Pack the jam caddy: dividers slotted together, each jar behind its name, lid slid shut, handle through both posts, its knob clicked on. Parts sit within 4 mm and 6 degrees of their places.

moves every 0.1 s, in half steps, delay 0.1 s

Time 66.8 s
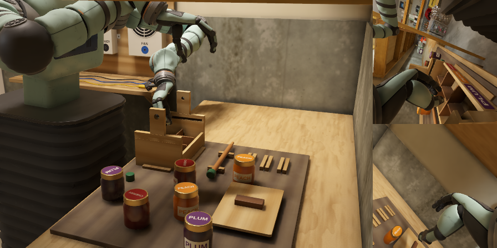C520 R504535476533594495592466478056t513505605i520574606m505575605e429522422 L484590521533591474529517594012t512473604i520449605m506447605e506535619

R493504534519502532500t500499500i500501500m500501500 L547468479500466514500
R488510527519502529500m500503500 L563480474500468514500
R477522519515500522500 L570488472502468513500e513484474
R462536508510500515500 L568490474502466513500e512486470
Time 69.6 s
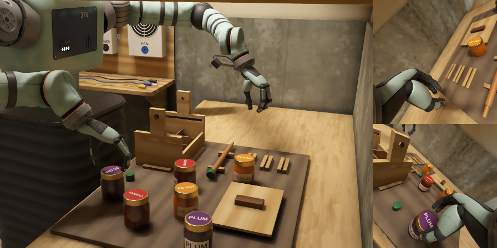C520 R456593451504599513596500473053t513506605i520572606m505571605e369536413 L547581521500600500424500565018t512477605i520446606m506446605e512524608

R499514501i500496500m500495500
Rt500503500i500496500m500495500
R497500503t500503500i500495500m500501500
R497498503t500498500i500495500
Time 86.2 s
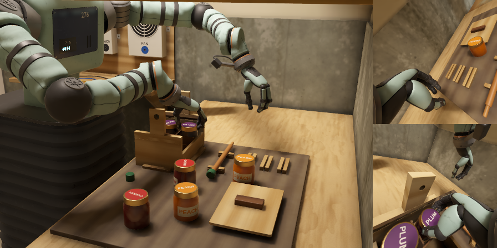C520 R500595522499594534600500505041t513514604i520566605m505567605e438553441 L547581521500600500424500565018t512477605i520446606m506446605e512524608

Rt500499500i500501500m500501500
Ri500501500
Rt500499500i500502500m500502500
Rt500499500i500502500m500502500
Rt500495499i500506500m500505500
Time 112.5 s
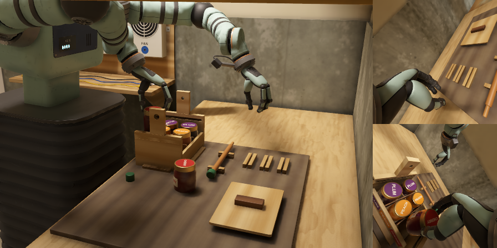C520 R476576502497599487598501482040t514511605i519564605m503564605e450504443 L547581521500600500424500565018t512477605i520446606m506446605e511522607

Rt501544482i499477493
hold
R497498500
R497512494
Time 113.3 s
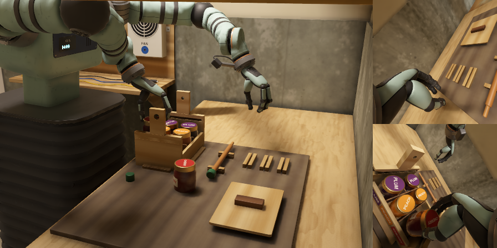C520 R476584500497599486598500482040t510511604i520563605m503565605e450509442 L547581521500600500424500565018t512477605i520446606m506446605e511522607

R496546502
R496538502
R497528500
R497514500
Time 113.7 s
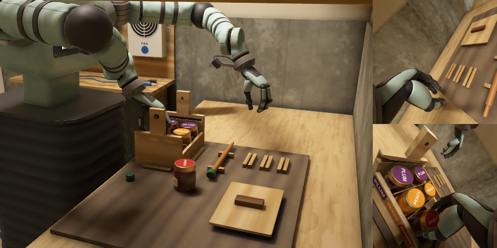C520 R476594501497599486598500482040t510511604i520563605m503565605e450518443 L547581521500600500424500565018t512477605i520446606m506446605e511522607

R497502500
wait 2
R497500500t502524495i499489498m501487496
Rt501500500i500500501m500499500
Rt500499500i500501500m500501500
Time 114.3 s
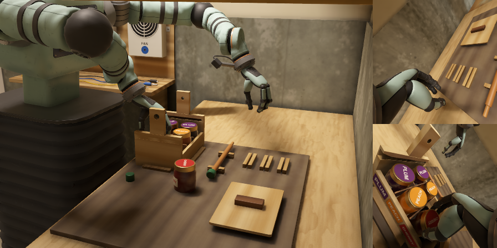C520 R476595501497599486598500482041t510510604i520563605m503565605e450520443 L547581521500600500424500565018t512477605i520446606m506446605e511522607

Rt500499500i500501500m500501500
Rt500499500i500502500m500502500
Rt500499500i500503500m500502500
Rt501493499i500509499m500509500
Rt502494500i500510500m501511500
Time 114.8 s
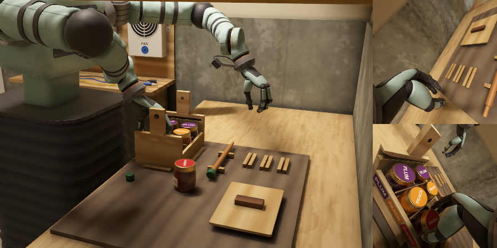C520 R476595501497599486598500482047t510507604i520566606m503568605e450520443 L547581521500600500424500565018t512477605i520446606m506446605e511522607

Rt502496500i500506500m502507500
Rt502500500m502501500
R497482500
R497456500
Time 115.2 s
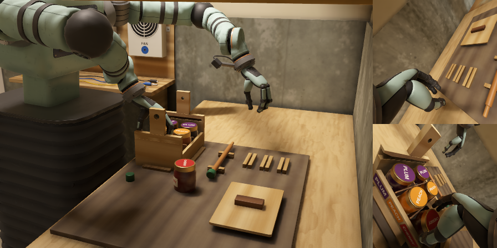C520 R476595501497599486598500482061t512502604i520575605m505576605e450520443 L547581521500600500424500565018t512477605i520446606m506446605e511522607

R497428500499496501500t500501500
R497404500497492500500
R502396489499490499500
R513402471497488500500
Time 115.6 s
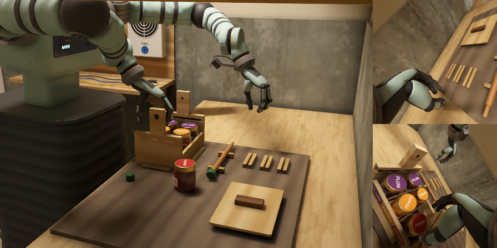C520 R476581501497599485599500485059t512503604i520575605m505575605e449508442 L547581521500600500424500565018t512477605i520446606m506446605e511522607

R525430447497486500500
R537470422497486500500
R545498405497488500500
R548512402499490499500
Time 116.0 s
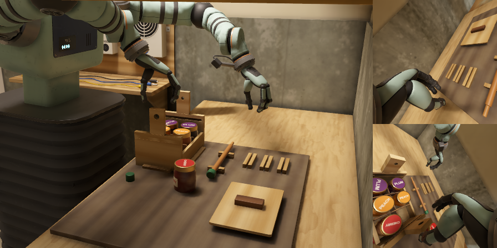C520 R482566490499599483600500495059t512504604i520575605m505575605e437500430 L547581521500600500424500565018t512477605i520446606m506446605e511522607

R546524407497490497500
R544536412497488497500
R536556427496488499500e472538480
R524580448496488499500e490550490
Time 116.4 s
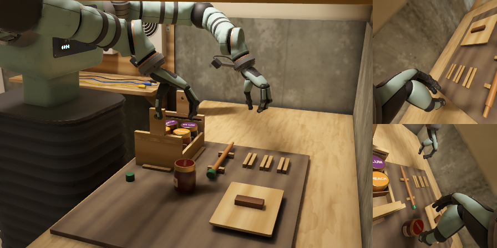C520 R493572469501598482600500503059t512504604i520575605m505575605e424507420 L547581521500600500424500565018t512477605i520446606m506446605e511522607

R512584473497488497500e501554499
R504572493499490499500e504550501
R500546500
R497518503
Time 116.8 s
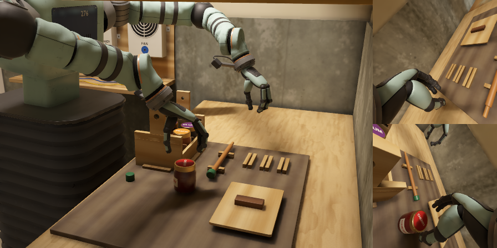C520 R497589461503598480599500512059t512504604i520575605m505575605e423517418 L547581521500600500424500565018t512477605i520446606m506446605e511523607

hold
R497498503
hold
R499502501t500506500i500495500m500495500
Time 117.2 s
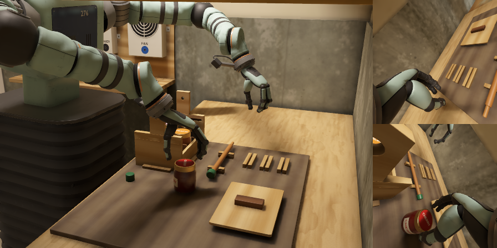C520 R497592461503598480599500512059t512504604i520575605m505575605e423519418 L547581521500600500424500565018t512477605i520446606m506446605e511522607

R499512501497498500500
R496520502t500506500m500495500
R496522502500500500500t500505500i500495500m500495500
R499514501t500505500i500495500m500495500
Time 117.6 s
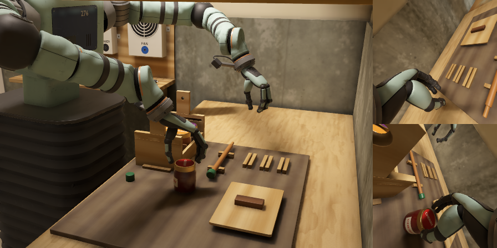C520 R496595461503598479599500513049t512509604i520570605m505570605e424521419 L547581521500600500424500565018t512477605i520446606m506446605e511522607

Ri500495500m501500500
R497500500t501507500m500497500
Rt502524495i499489498m500489497
Rt504539487i498481496m499480494
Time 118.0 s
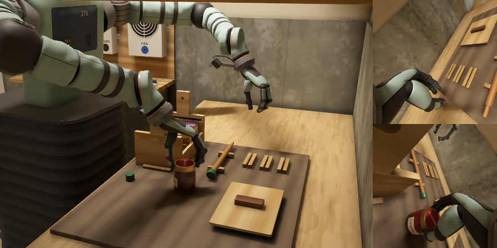C520 R497597461503598479599500513044t512511604i520567606m506569605e424523419 L547581521500600500424500565018t512477605i520446606m506446605e511522607

Rt505542484i498479495m499479493
Rt506543482i497477494m499477492
R499484501
R499458501
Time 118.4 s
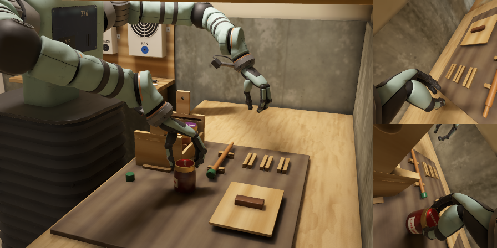C520 R496597461503598479599500513041t512514604i521566605m504567605e424523419 L547581521500600500424500565018t512477605i520446606m506446605e511522607

R499426501
R499400504e493434496
R501396523e506432505
R509408549e528442520
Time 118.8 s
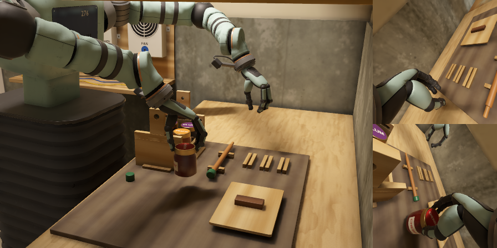C520 R497583461503598479599500513040t513514604i520566605m504567605e423513418 L547581521500600500424500565018t512477605i520446606m506446605e511522607

R515434574e551464534
R519458594500498500500e565480545
R512476601e570488554
R498478602
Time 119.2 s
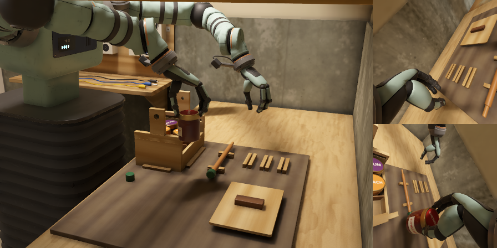C520 R500569476503598479599500513040t513514604i520566605m504567605e432505425 L547581521500600500424500565018t512477605i520446606m506446605e511523607

R469490589
R437512561
R437532535
R465546514t503542482
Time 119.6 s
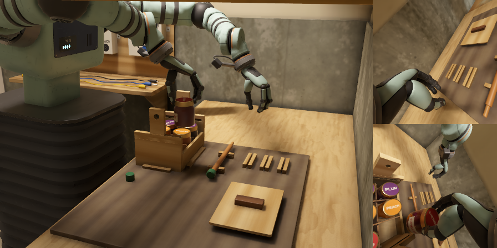C520 R494568495503598479599499514040t513514604i520567605m504567605e442503434 L547581521500600500424500565018t512477605i520446606m506446605e511522607

R489538503
R496518499
hold
hold
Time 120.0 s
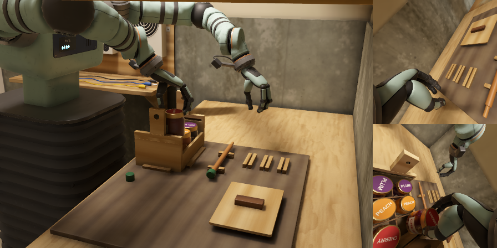C520 R490576497503598479599499514040t512514604i520566605m504567605e444508435 L547581521500600500424500565018t512477605i520446606m506446605e511522607

hold
hold
hold
R497514494501500501500
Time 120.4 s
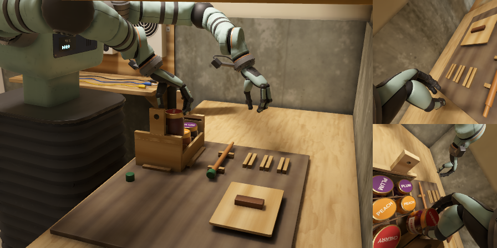C520 R489576497503598479599500514040t512514604i520566605m504567605e444508435 L547581521500600500424500565018t512477605i520446606m506446605e511522607

R497530489504500501500
R497538492
R497542497
R497546500
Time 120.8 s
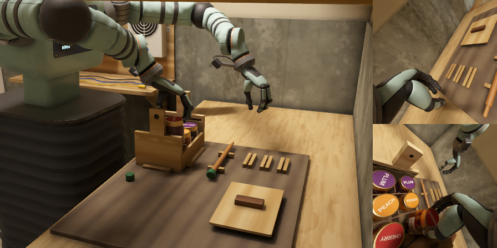C520 R489582495503598481599500514040t512514604i520566605m504567605e443513433 L547581521500600500424500565018t512477605i520446606m506446605e511522607

R497544500
R499538499e502526504
R497530500
R497514500
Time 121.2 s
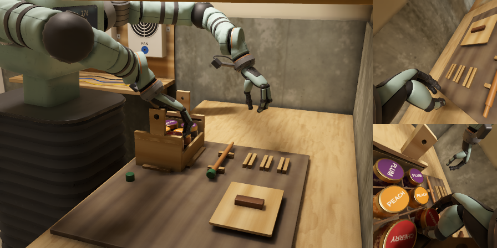C520 R489593495502598481599500514040t512514604i520566605m504567605e443521434 L547581521500600500424500565018t512477605i520446606m506446605e511522607

hold
hold
hold
hold
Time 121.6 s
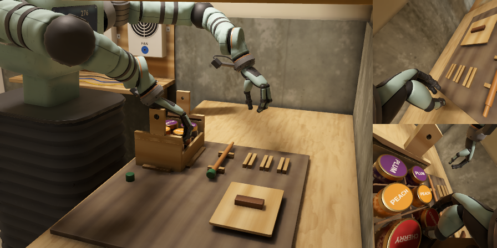C520 R489595495502598481599500514040t511514604i520566605m504567605e443522435 L547581521500600500424500565018t512477605i520446606m506446605e511522607

hold
R497500500t502523494i499488498m501488497
Rt501500500i500499500m500499500
Rt500499500i500501500m500501500
Rt500499500i500502500m500502500
Rt500499500i500502500m500502500
Rt500499500i500503500m500503500
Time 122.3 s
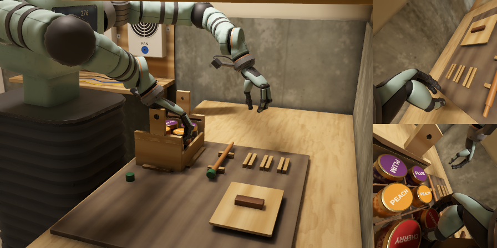C520 R490595495502598481599500514045t511510604i520568605m504569605e444522435 L547581521500600500424500565018t512477605i520446606m506446605e511522607

Rt501491499i500508500m500508500
Rt501491500i500508500m501508500
Rt501494500i500505500m501504500
Rt501499500i500499500m501500500
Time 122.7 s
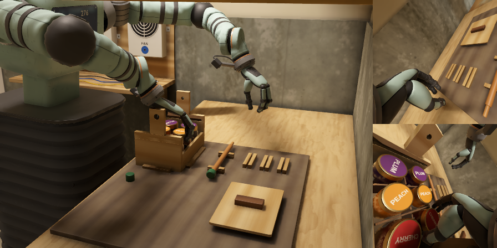C520 R489595495502598481599500514058t511504604i520575605m504576605e444522435 L547581521500600500424500565018t512477605i520446606m506446605e511522607

R497486497i500498500m501498500
R497462497t502501500
R497432500503502500500
R497408500504502501500t500501500
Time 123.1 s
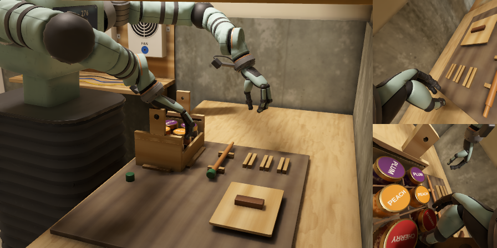C520 R490591495503598481599500514059t512503604i520574605m505575605e443520434 L547581521500600500424500565018t512477605i520446606m506446605e511522607

R499396499506502500500
R500394494507502501500e477418487
R509416473507502501500e467440480
R524454440507502501500
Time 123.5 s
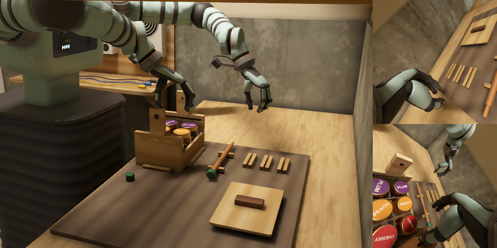C520 R490570495502599485599500512058t513504604i520574605m506575605e440504431 L547581521500600500424500565018t512477605i520446606m506446605e511522607

R510500427507502501500
R475544441507502501500
R448570459506502500500
R435578472506502500500
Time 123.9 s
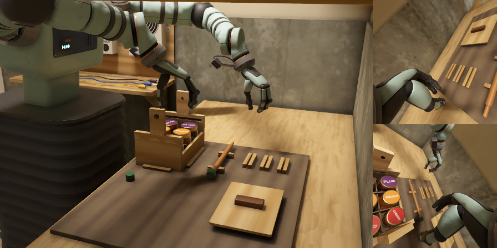C520 R490569482500600491599500511058t513504604i520574605m506575605e429505422 L547581521500600500424500565018t512477605i520446606m506446605e511522607

R433578478506502500500
R433578478506502500500
R433578478507502501500
R436576478507502501500e444548483
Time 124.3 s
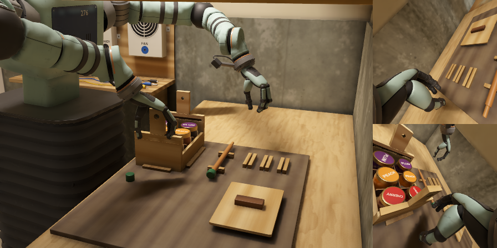C520 R476587476501600495600500509058t513504604i520574605m506575605e417518415 L547581521500600500424500565018t512477605i520446606m506446605e511522607

R441568481504502501500e453538489
R453552486503502500500
R470532491
R489512498
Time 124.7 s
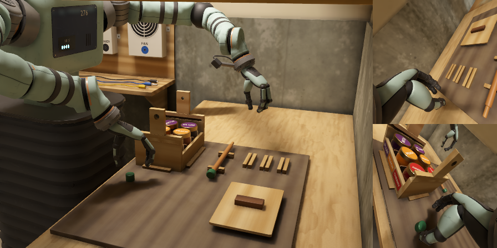C520 R464602472500600499600500508058t513504604i520574605m506575605e405527412 L547581521500600500424500565018t512477605i520446606m506446605e511522607

hold
hold
hold
hold
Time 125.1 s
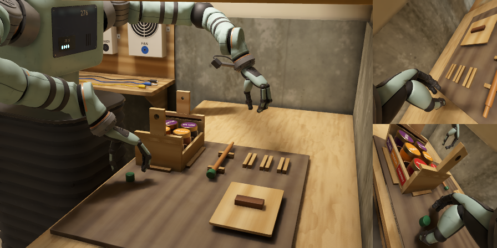C520 R463604471500600499600500508058t513504604i520574605m506575605e404528412 L547581521500600500424500565018t512477605i520446606m506446605e511522607

R499506501501500501500t500504500i500497500m500497500
R499516501t500506500i500495500m500495500
R499520501t500506500i500495500m500495500
R500518503t500506500i500495500m500495500
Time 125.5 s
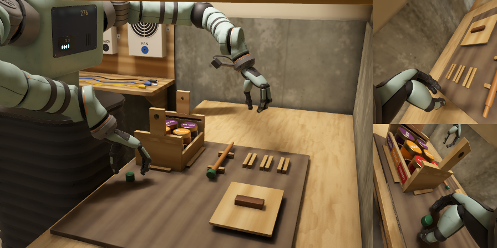C520 R463607471499600500600501507051t513508604i520571605m506572605e404530412 L547581521500600500424500565018t512477605i520446606m506446605e511522607

R499510501t500505500i500495500m500495500
Rt500504500i500495500m500495500
Rt500504500i500495500m500495500
Rt500504500i500495500m500495500
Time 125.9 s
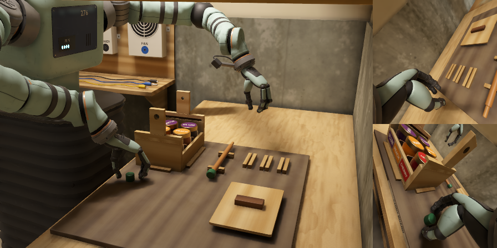C520 R463609472499600500600501508040t513513604i520565605m505566605e404532413 L547581521500600500424500565018t512477605i520446606m506446605e511522607

Rt500504500i500495500m500495500
Rt500503500i500495500m500495500
Rt500503500i500495500m500495500
Rt500503500i500495500m500495500
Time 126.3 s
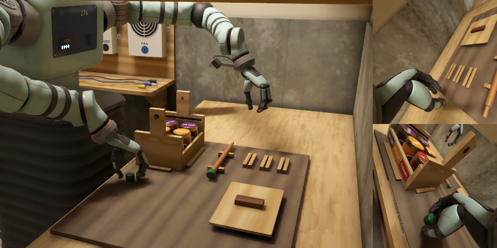C520 R463609472499600500600501508030t513517604i520559605m505560605e404532413 L547581521500600500424500565018t512477605i520446606m506446605e511522607

Rt500504500i500495500m500495500
Ri500495500m500495500
Rt500504500i500495500m500495500
Rt500504500i500495500m500495500
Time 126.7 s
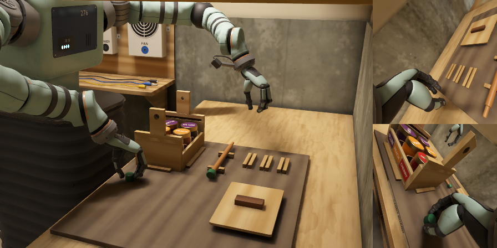C520 R463609472500600500600500508020t513521604i520553605m505554605e404532413 L547581521500600500424500565018t512477605i520446606m506446605e511522607

Rt500501500i500494500m500495500
Rt500503499i500498499m500498499
R499498501t501509498i499497498m500497498
Rt501516496i499495498m499495497
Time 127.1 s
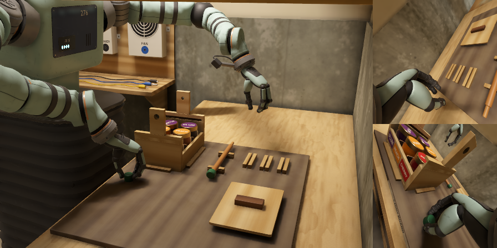C520 R463609472499600500600501508017t513521604i520550606m506551606e404532413 L547581521500600500424500565018t512477605i520446606m506446605e511522607

Rt501516496i499494498
Rt501515496i499493498m500493497
Ri498492497m500492497
hold
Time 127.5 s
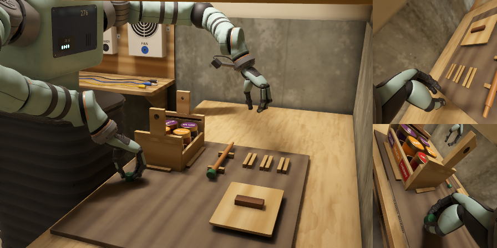C520 R463609472499600500600501508015t513524604i521550605m505551605e404532413 L547581521500600500424500565018t512477605i520446606m506446605e511522607

hold
hold
R499498501
hold
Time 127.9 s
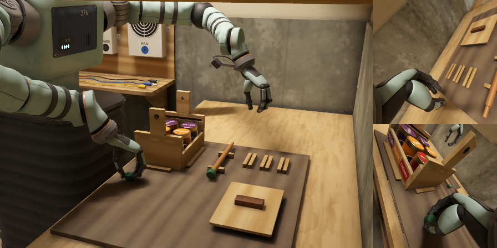C520 R463609472500600500600500508015t513523604i520550605m505551605e404532413 L547581521500600500424500565018t512477605i520446606m506446605e511522607

hold
R506474503
R517452502500498500500
R551456504500496500500e540462504
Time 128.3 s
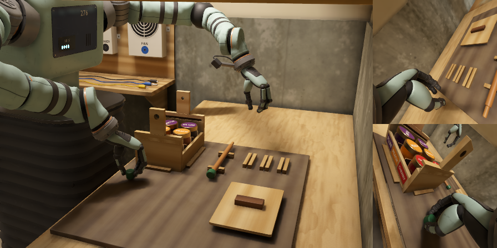C520 R464606472500600500600500508015t513523604i520550605m505551605e405531413 L547581521500600500424500565018t512477605i520446606m506446605e511522607

R585470506500494500500e567468516
R602476505500494500500
R605478505500494500500
R602478505500494500500
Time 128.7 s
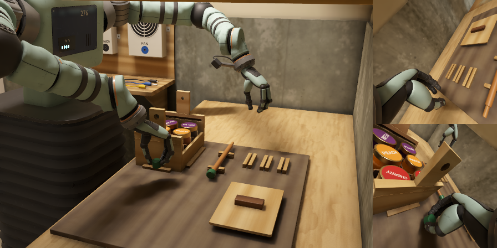C520 R483600473499600500599501512015t513523604i520550605m505551605e417524416 L547581521500600500424500565018t512477605i520446606m506446605e511523607

R602476505501494499500
R602476505500494497500
R602478505499494499500
R601478504499494499500e567480554
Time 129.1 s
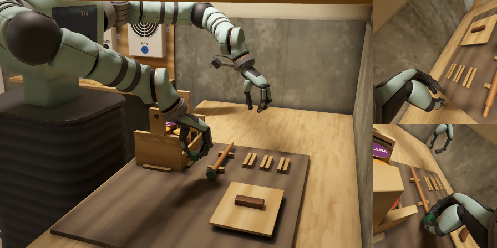C520 R506595474499600500599501517015t513523604i520550605m505551605e431520424 L547581521500600500424500565018t512477605i520446606m506446605e511522607

R601480504500494497500
R599490505500494497500
R591508503500494500500
R557540501500494500500
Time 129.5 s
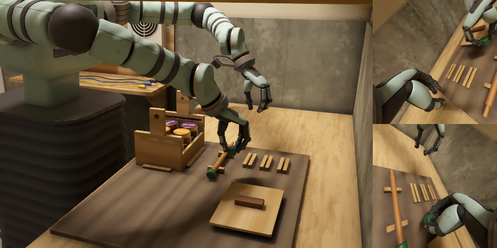C520 R529593475498600500598502522015t513523604i520550605m505551605e445517436 L547581521500600500424500565018t512477605i520446606m506446605e511522607

R520568499500496497500
R500564497
R494544497499498499500
R494530500
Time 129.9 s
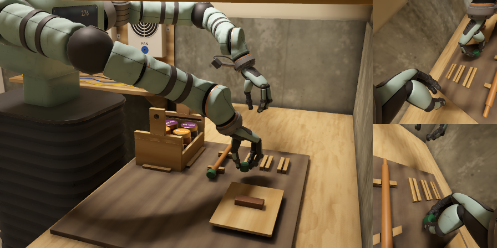C520 R534605475499600501597501524015t513523604i520550605m505551605e450528445 L547581521500600500424500565018t512477605i520446606m506446605e511522607

R494524500
R496514502
hold
hold
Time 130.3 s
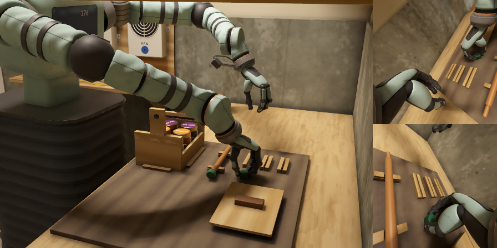C520 R534610475499600500597501525014t513523604i520550605m505551605e450532447 L547581521500600500424500565018t512477605i520446606m506446605e511522607

Rt500511497i499495499m500494498 Lt500501500i500498500m500498500
Rt500504499i500498499m500498499 Lt500507500i500492500m500492500
Rt500499500i500501500m500501500
Rt500499500i500501500m500501500 Lt500506500
Rt500498500i500502500m500502500
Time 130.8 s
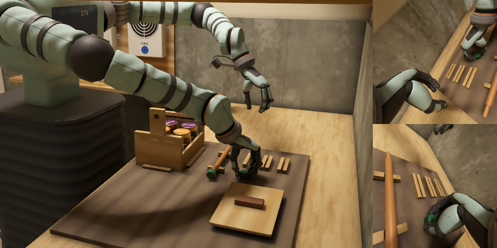C520 R534610475499600500597501525017t513522604i520551605m505552605e450532447 L547581521500600500424500565030t512482605i520439606m506439605e511522607

Rt500498500i500503500m500503500
Rt500495500i500508500m500508500
Rt500490500i500513500m500513500
Rt500493500
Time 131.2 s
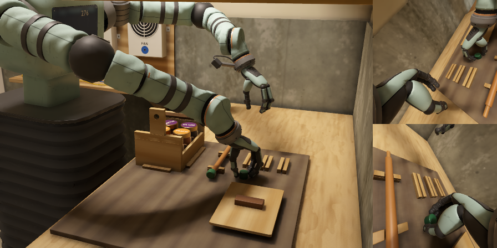C520 R534610475499600500597501525026t513519604i520556605m505557605e450533447 L547581521500600500424500565033t512484605i520438606m506438605e511522607

Rm500506500
hold
hold
R496492499
R496474499499498499500
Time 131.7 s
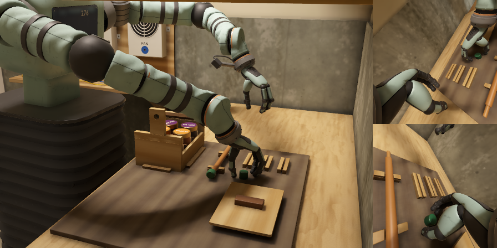C520 R534610475499600500597501525040t512513604i520565605m505565605e450533447 L547581521500600500424500565033t512484605i520438606m506438605e511522607

R496456502497492497500 L497496497
R494446497493482493500e495468482 L492494485
R494448489488474489500e491470478 L486496465500502500500
R493464472487470488500 L481516441500504500500
